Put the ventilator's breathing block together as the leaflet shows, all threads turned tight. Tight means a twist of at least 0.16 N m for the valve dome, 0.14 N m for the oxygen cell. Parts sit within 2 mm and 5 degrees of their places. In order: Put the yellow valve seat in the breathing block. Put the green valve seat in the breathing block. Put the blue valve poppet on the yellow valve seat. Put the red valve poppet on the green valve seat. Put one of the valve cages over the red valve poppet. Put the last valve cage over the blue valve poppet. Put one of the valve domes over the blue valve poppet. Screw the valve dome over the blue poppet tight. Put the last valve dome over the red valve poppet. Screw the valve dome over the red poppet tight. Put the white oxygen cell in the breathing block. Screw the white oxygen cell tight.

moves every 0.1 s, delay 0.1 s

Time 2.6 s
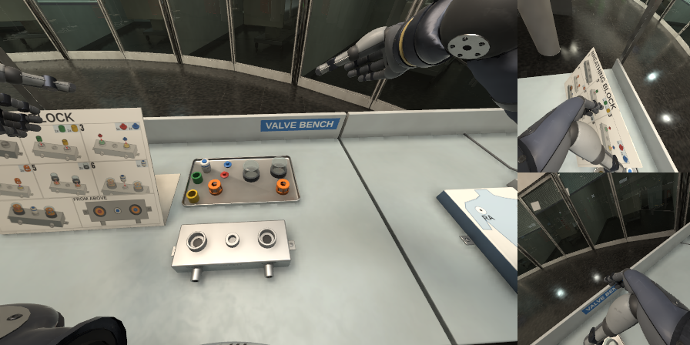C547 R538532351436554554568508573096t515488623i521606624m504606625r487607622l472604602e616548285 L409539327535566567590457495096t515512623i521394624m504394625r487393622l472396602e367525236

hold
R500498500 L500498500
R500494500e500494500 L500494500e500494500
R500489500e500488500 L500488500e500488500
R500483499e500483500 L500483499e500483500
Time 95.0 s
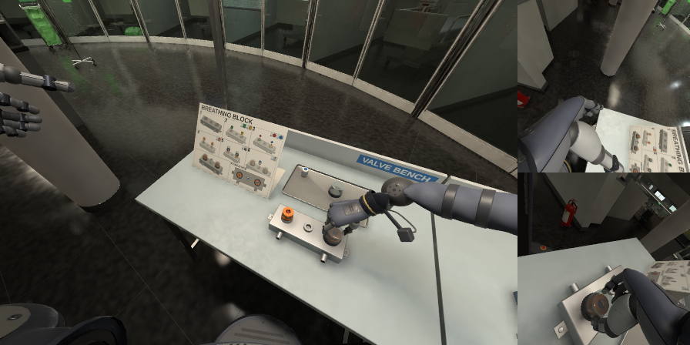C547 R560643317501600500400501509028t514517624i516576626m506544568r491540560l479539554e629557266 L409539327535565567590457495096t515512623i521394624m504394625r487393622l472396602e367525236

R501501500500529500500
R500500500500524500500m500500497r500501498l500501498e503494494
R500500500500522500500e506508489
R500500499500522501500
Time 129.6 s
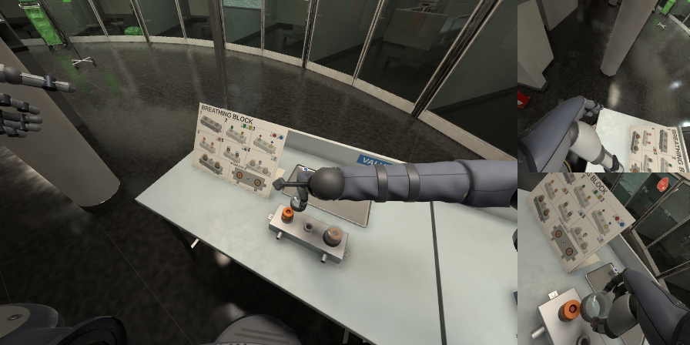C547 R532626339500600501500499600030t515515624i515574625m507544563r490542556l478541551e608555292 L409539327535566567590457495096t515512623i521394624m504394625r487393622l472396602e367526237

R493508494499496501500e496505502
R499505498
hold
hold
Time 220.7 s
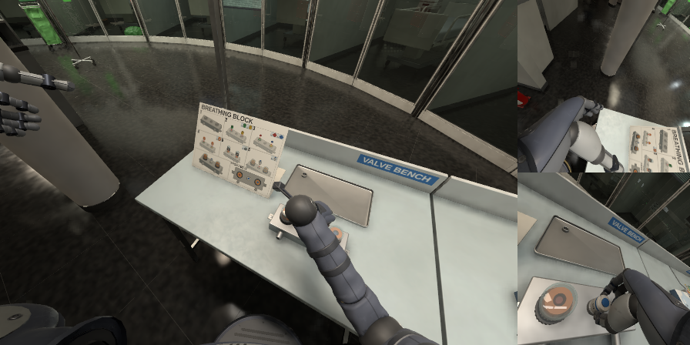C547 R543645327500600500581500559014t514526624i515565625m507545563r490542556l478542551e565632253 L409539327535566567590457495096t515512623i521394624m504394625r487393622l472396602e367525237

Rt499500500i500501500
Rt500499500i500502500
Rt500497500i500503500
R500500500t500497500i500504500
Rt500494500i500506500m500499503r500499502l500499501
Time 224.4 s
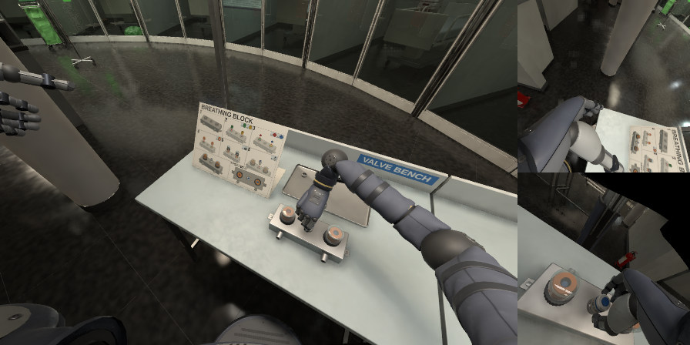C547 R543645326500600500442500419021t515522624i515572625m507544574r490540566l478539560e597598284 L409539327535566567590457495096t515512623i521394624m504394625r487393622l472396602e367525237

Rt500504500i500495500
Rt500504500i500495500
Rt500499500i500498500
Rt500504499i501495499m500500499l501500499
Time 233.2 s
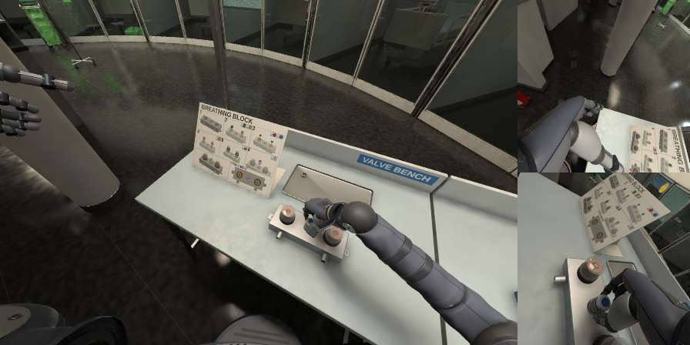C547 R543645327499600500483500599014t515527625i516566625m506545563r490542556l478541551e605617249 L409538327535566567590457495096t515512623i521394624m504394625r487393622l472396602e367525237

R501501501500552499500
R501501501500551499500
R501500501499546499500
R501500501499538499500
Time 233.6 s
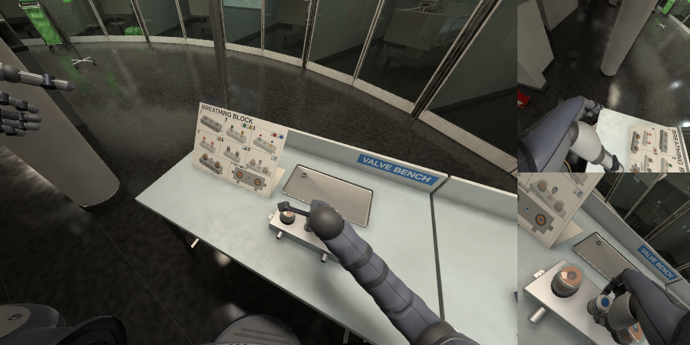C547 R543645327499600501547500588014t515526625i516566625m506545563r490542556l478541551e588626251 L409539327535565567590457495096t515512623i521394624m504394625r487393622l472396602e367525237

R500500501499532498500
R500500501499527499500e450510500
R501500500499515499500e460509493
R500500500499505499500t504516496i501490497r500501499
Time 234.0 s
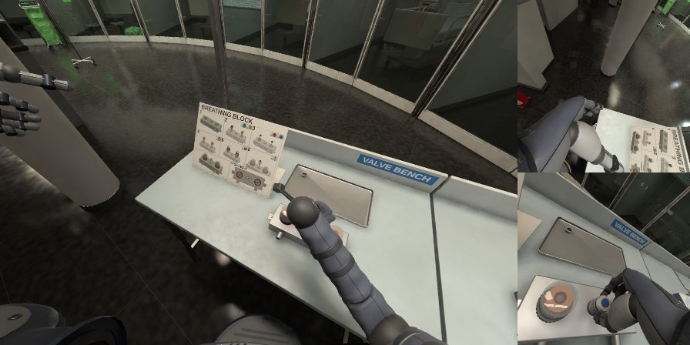C547 R543645327499600501580501559014t514526625i516566625m506545563r490542556l478541551e569631253 L409539327535566567590457495096t515512623i521394624m504394625r487393622l472396602e367525237

hold
R501500500
Rt502511497i501493498
Rt500503500i500498500
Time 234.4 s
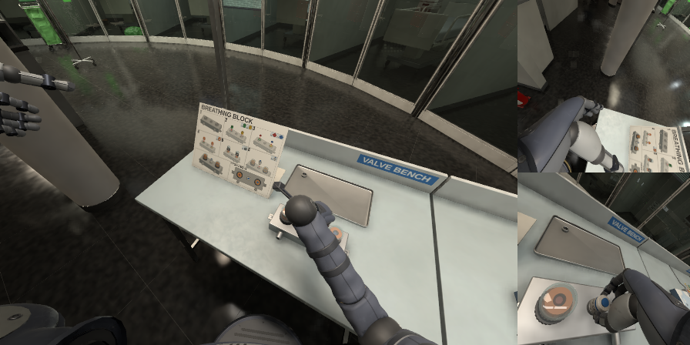C547 R543645327500600500581500558014t515526625i515566625m506545563r490543556l478542551e565632252 L409539327535566567590457495096t515512623i521394624m504394625r487393622l472396602e367525237

Rt499499500i500501500
Rt499498500i500502500
Rt500497500i500504500
Rt500495499i500506500m500500501r500499501l500500501
Rt501494499i500506500m500499505r500499502l500499504
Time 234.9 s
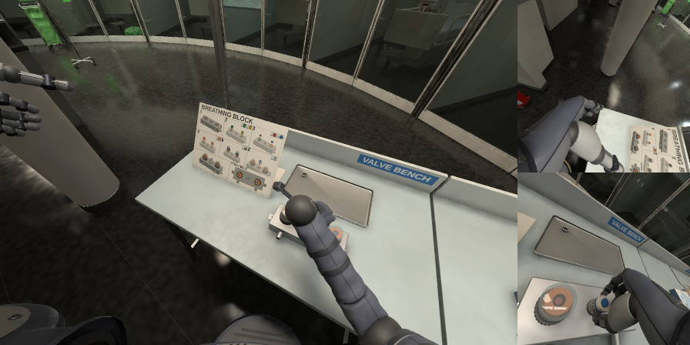C547 R544645327500600500581500558019t514522625i515569625m506545563r490543556l478542551e565632252 L409539327535566567590457495096t515512623i521394624m504394625r487393622l472396602e367525237

Rt501496499m500498507r500499505l501497504
Rt501499500m500499508r500499504l501498505
Rt500501500m500500506r500499507l500500503
R500500500500493500500l500500503
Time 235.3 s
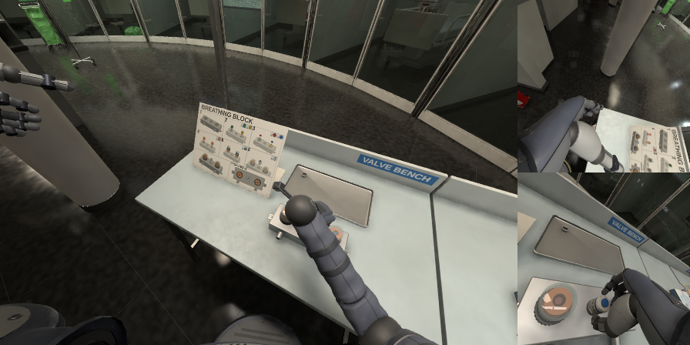C547 R544645327500600500581500558025t515518624i515574625m506543570r490541560l479539555e565632252 L409539327535566567590457495096t515512623i521394624m504394625r487393622l472396602e367525237

R500500500500474500500m500500502r500500505l500500503
R500501500500457500500r500500502
R500500499500450500500m500500501e554491485
R500500499500449501500
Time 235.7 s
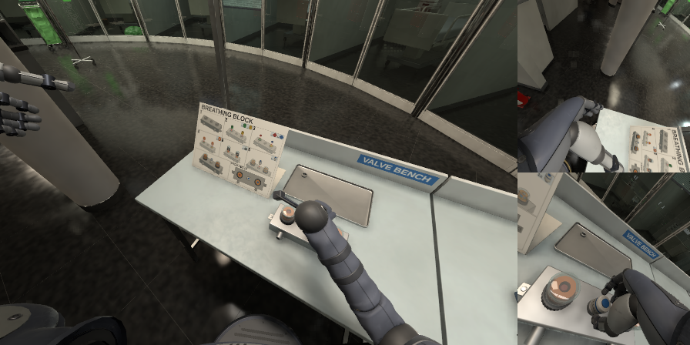C547 R544645327501600500556500583025t515519624i515574625m506543574r490540566l478539559e575631249 L409539327535566567590457495096t515512623i521394624m504394625r487393622l472396602e368525237

R500500500500448501500
R500499500500448501500
R499499500500449501500
R500499500500449501500
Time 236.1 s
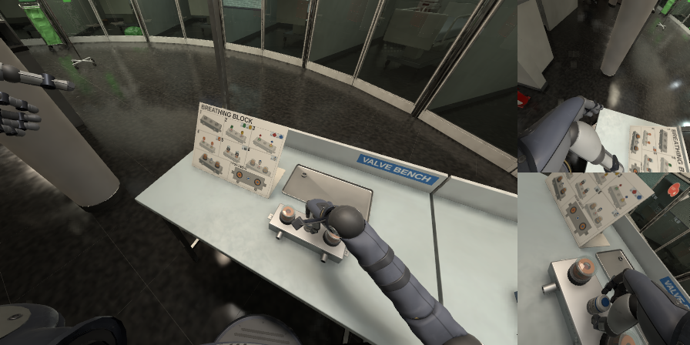C547 R543645327501600500473501596025t515519624i515574625m506543574r490540566l478539559e602620246 L409538327535565567590457495096t515512623i521394624m504394625r487393622l472396602e367525237

R501500500500448501500
R501500500499449501500
R500499500499449501500e507481527
R500499500500449501500
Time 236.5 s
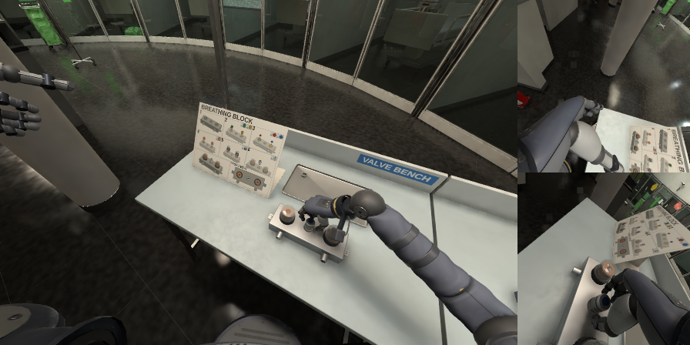C547 R543645326502600500419501559025t515519624i515574625m506543574r490540566l478539559e611610253 L409538327535565567590457495096t515512623i521394624m504394625r487393622l472396602e367525237

R499499500500448501500
R499499500499448501500
R500499500499449501500
R500500500500449500500
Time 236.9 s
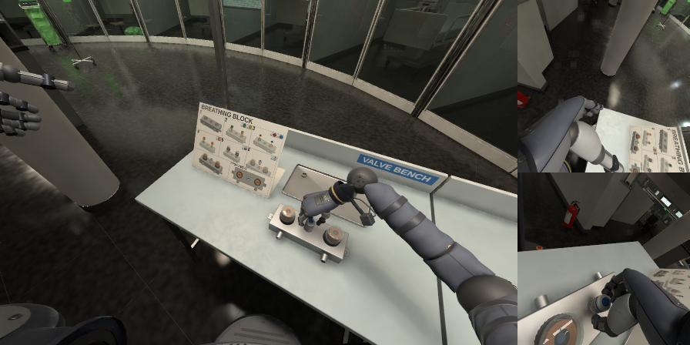C547 R543645326500600500403500476025t515519624i515574625m506543574r490540566l478539559e605604272 L409538327535566567590457495096t515512623i521394624m504394625r487393622l472396602e367525237

R500500500500449500500
R500499500499455500500e480481533
R500499500500475500500
R501500501500492500500
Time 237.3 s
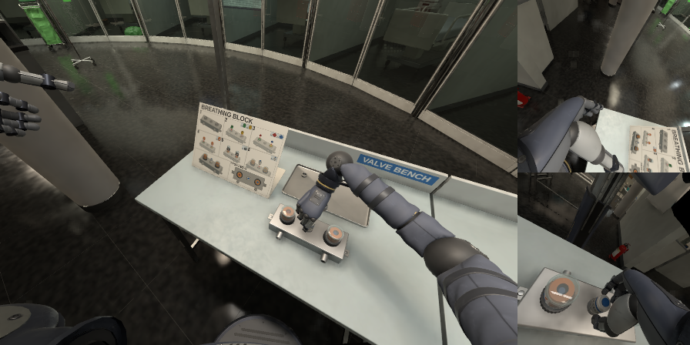C547 R543645326500600500437499422025t515519624i515574625m506543574r490540566l478539559e598599283 L409539327535566567590457495096t515512623i521394624m504394625r487393622l472396602e367525237

hold
hold
hold
Rt500501500i500499500
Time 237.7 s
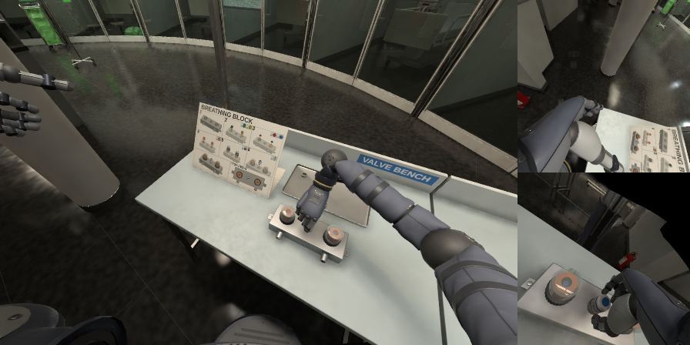C547 R543645326500600499443499418025t515519624i515574625m506543574r490540566l478539559e596598285 L409539327535566567590457495096t515512623i521394624m504394625r487393622l472396602e367525237

Rt500505500i500496500
hold
Ri500496500
Rt500504500i500496500
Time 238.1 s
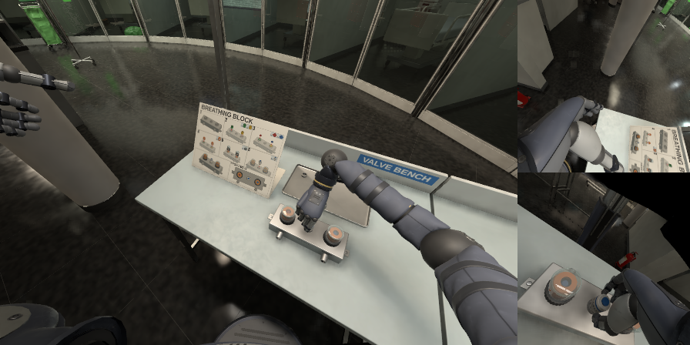C547 R543645326500600500442499418019t515523624i515571625m506543574r490540566l478539559e597598284 L409539327535566567590457495096t515512623i521394624m504394625r487393622l472396602e367525237

Ri500496500
Rt500503500i500496500
Rt500504500i499500500
Rt499500500i500499500
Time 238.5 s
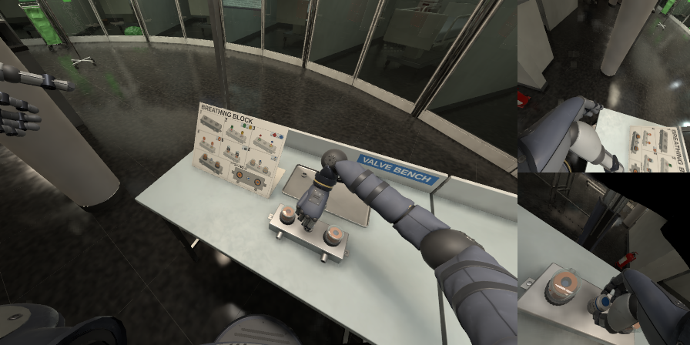C547 R543645326500600500442500418015t515526624i515569626m506543574r490540566l478539559e597598284 L409539327535566567590457495096t515512623i521394624m504394625r487393622l472396602e367525237

Rt500505499i500494499m500500499
Rt501510497i502488497m500500497r500500497l501500497
Rt502513497i502485496
R500500500500501500500t501512497m500500497r500500497
R500500500500516499500t501513497m500500497r500500497l501501498
R500500500501536499500m500500497l501501498
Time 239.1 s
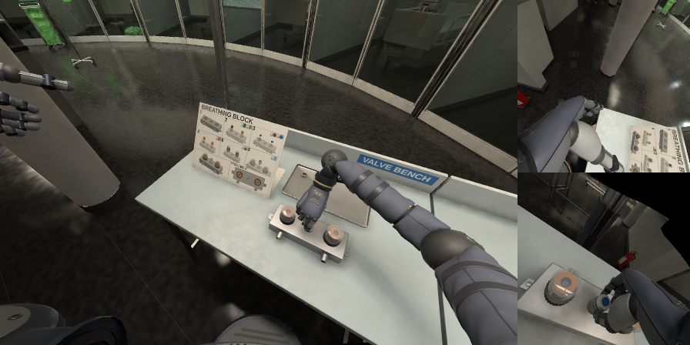C547 R543645326500600499440500420013t515527624i516567625m506543571r490540563l479539556e597598284 L409539327535566567590457495096t515512623i521394624m504394625r487393622l472396602e367525237

R500500500501548500500m500500497r500500497l500501498
R500500500500551501500m500500497r500500497l500500498e529508464
R500500500500551500500
R500500501500551500500m500500497r500501497l500501498
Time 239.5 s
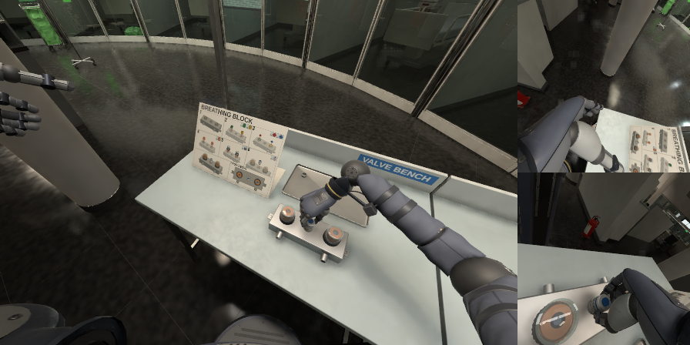C547 R543645326501600499402500479013t515527624i516567625m506543567r490540559l479540554e607601272 L409538327535565567590457495096t515512623i521394624m504394625r487393622l472396602e367525237

R500500501501551500500
R500500500501551500500
R501500500500551500500m500501498r500501499l500501499e503512472
R500500501500551500500
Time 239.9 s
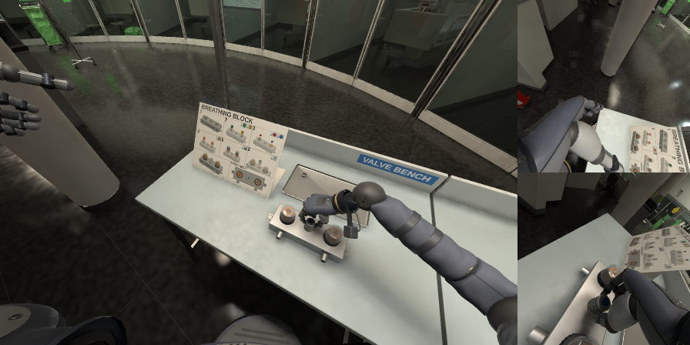C547 R543645326501600499420501560013t515527624i516567625m506544564r490541557l478541552e615606254 L409538327535566567590457495096t515512623i521394624m504394625r487393622l472396602e367525237

R500501501501551500500
R500500501501551500500t502514496m500501499r499501499
R501500501500552500500
R501500501500552499500
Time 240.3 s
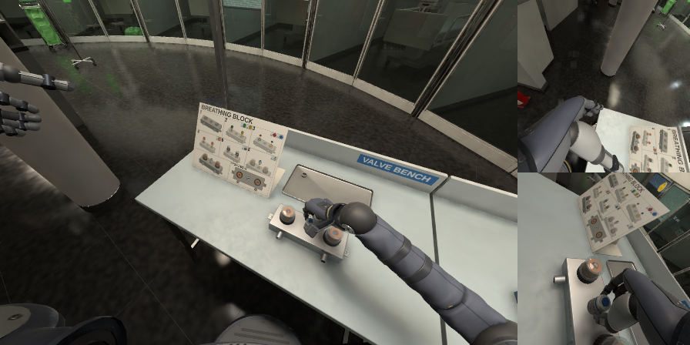C547 R543645326500600500475500597013t514527624i516566625m506545563r490542556l478542551e609614249 L409539327535566567590457495096t515512623i521394624m504394625r487393622l472396602e367525237

R501500501500552499500
R501500501500552499500
R501500501500545499500
R501500500499536499500
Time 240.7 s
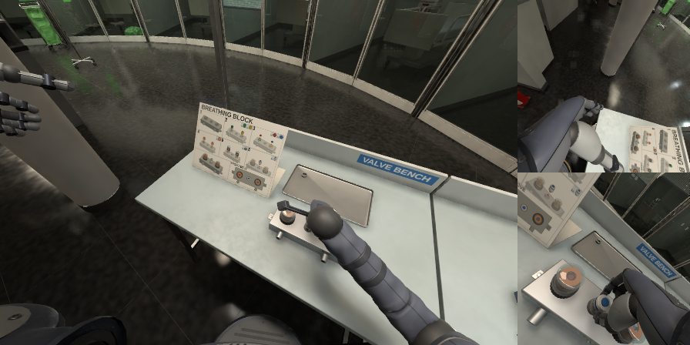C547 R543645327499600501549500587014t515526624i516566625m506545562r490543556l478542551e588627251 L409539327535566567590457495096t515512623i521394624m504394625r487393622l472396602e367525237

R501500501499531499500
R500500501499526499500e451510500
R500500500499514499500e461509493
Rt504515496i501490497
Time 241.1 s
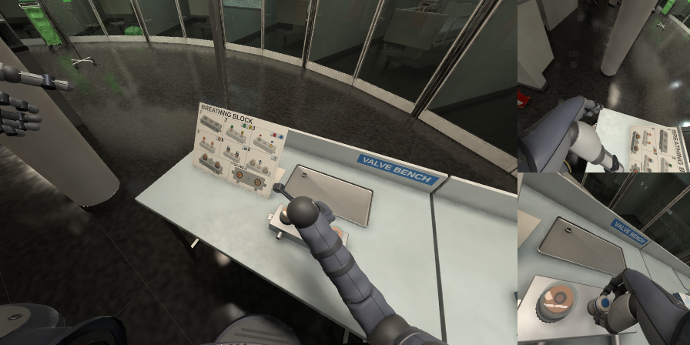C547 R543645327499600500581501559014t514526624i516565625m506545562r490543556l478542551e569631253 L409539327535566567590457495096t515512623i521394624m504394625r487393622l472396602e367525237

R501500500500500499500
hold
Rt502510498i501492498
Rt499503500i500498500
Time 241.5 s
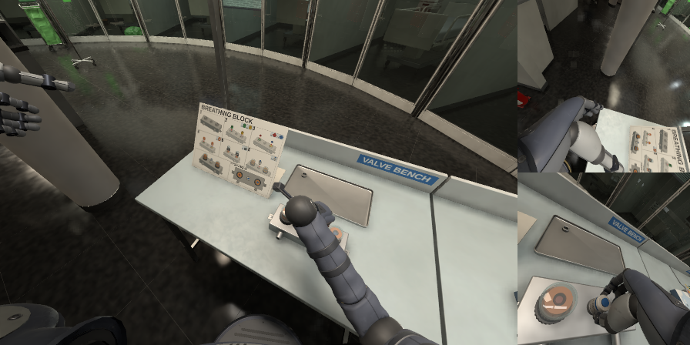C547 R543645327500600500581500559015t516526624i516565625m506545562r490543556l478542551e565632252 L409539327535566567590457495096t515512623i521394624m504394625r487393622l472396602e367526237

Rt499499500i500501500
Rt499498500i500503500
Rt499497500i500504500
Rt500496500i500506500m500500501r500500501l500500501
Rt500495500i500505500m500499505r500500503l501498503
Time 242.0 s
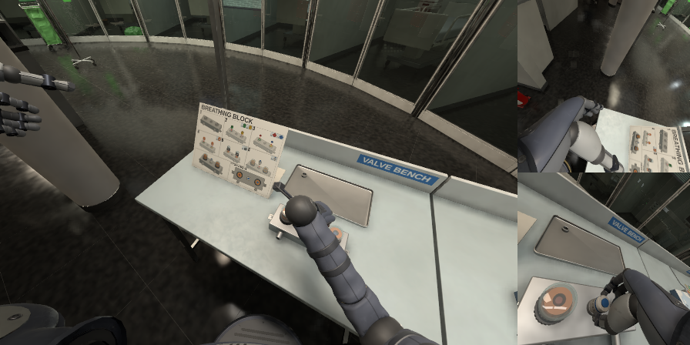C547 R544645327500600500581500559020t514523624i516569625m506545562r490543556l478542551e565632252 L409539327535566567590457495096t515512623i521394624m504394625r487393622l472396602e367526237

Rt501497500i500504500m500498507r500499503l501497504
Rm500498507r500498507l500499504
Rm500500506l500499502
R500500500500494500500m500500505r500500504l500500502
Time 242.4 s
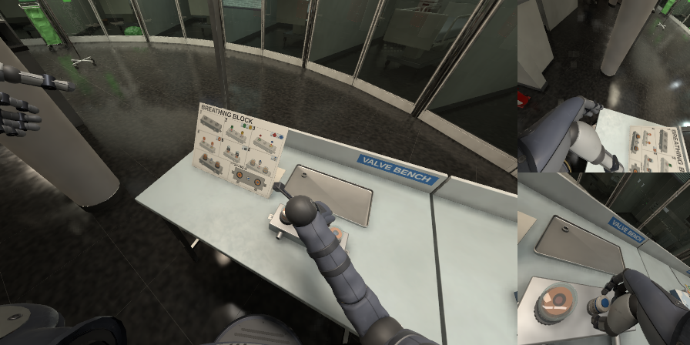C547 R544645327500600500581500559024t515519624i515574625m506543570r490541562l478540555e565632252 L409539327535566567590457495096t515512623i521394624m504394625r487393622l472396602e367525237

R500500500500474500500r500500502
R500500500500455500500r500500502l501500502
R500500499500448500500
R500500499500447501500l500500502e558483489
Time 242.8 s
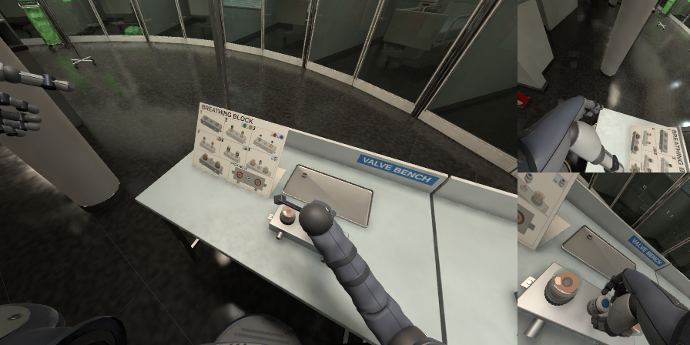C547 R544646327501600500547500588025t515519624i515574625m506543574r490540565l478540557e576631249 L409539327535565567590457495096t515512623i521394624m504394625r487393622l472396602e367526237

R500500500500446501500
R500499500500446501500l500500501
R499499500500447501500
R500499500500447501500
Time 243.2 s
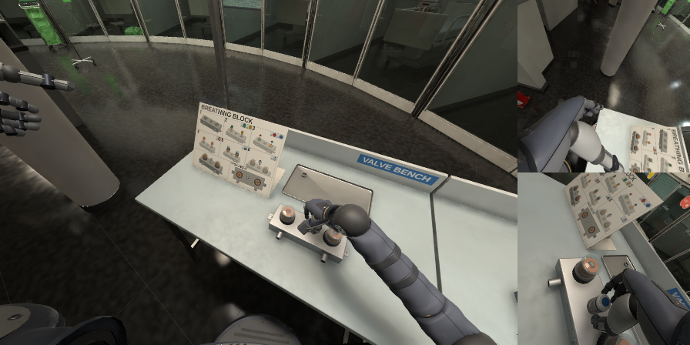C547 R543646326501600500469501595025t515519624i516574625m506543574r490540566l478540559e599622246 L409538327535565567590457495096t515512623i521394624m504394625r487393622l472396602e367525237

R500499500499447501500
R500499501499447501500e515477524
R500499501500447502500
R500499500500447502500
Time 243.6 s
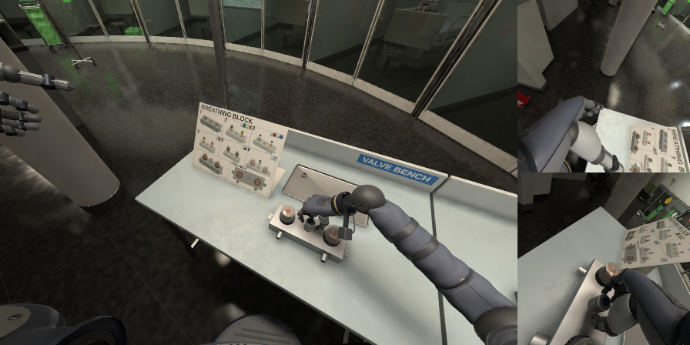C547 R543646326501600500406501535025t515519624i516574625m506543574r490540566l478540559e611608257 L409538327535566567590457495096t515512623i521394624m504394625r487393622l472396602e367525237

R500499500499447501500
R499499500499446501500
R499499500500446501500
R500499500500454500500
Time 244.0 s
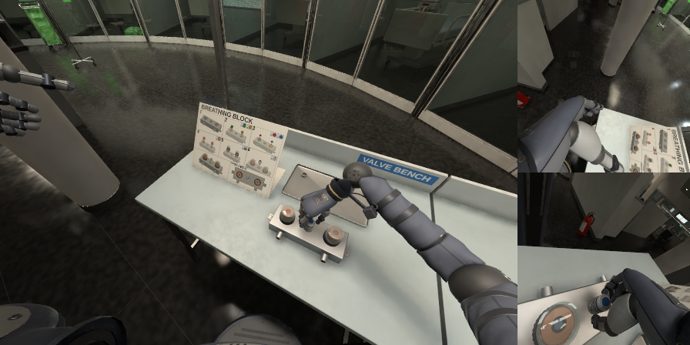C547 R543645326500600500406500466025t515519624i516574625m506543574r490540566l478540559e606604270 L409538327535566567590457495096t515512623i521394624m504394625r487393622l472396602e367525237

R500499500500474500500
R500500500
hold
R501500500500500499500
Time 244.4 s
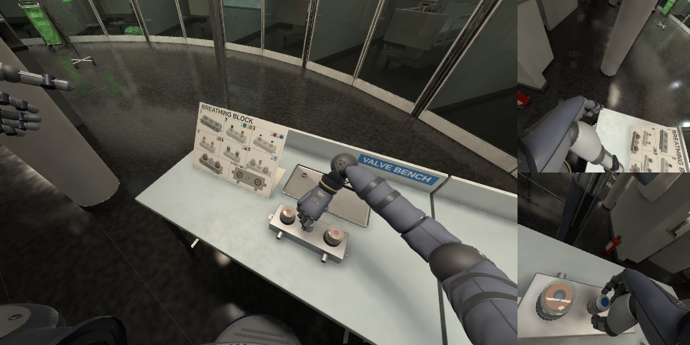C547 R543645326500600500422500437025t515519624i516574625m506543574r490540566l478540559e600601279 L409539327535566567590457495096t515512623i521394624m504394625r487393622l472396602e367525237

hold
hold
Rt500506500i500496500
hold
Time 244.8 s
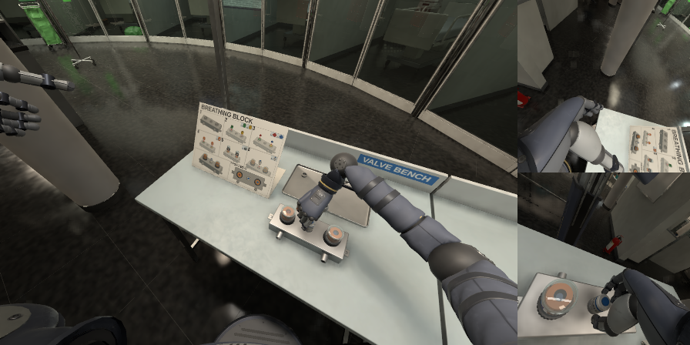C547 R543645326501600500422500437025t515519624i515574625m506543574r490540566l478540559e600601279 L409539327535566567590457495096t515512623i521394624m504394625r487393622l472396602e367525237

Ri500496500
Rt500505500i500496500
Rt500504500i500496500
Rt499504500i499496500
